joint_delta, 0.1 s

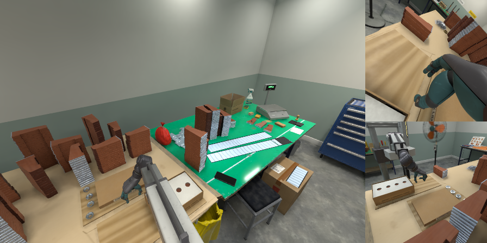R joints 17 82 109 35 -89 -100, 603 -62 112, -3 -3 -100, 16 99 -3, 58, tips 15 10 122, 24 83 123, 6 82 123, -9 32 78, -18 32 70. Torso joints 696. Base. Camera 19 107 904, 63 -62 -48, -70 -71 0

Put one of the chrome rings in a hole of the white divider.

R450502516516533539495t500505500i500498500m500498499r501499499l500500501 B500500500
